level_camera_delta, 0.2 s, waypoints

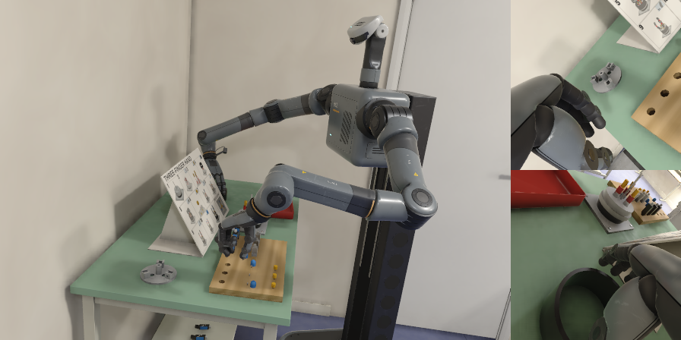R -130 631 1770, 1 100 0, 39 0 -92, 96, tips 17 -26 116, 31 119 115, 6 120 117, -19 120 113. L -9 507 951, 0 100 0, 90 0 -44, 23, tips 16 -27 124, 25 -67 125, 6 -66 125, -13 -40 67. Base. Camera 679, 2 29 96, 100 -8 0

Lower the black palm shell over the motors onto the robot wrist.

R500506500500500500500t500500499i500500500m500500500r500500499 L500500500t500500500i500500500r500500499 B500500500
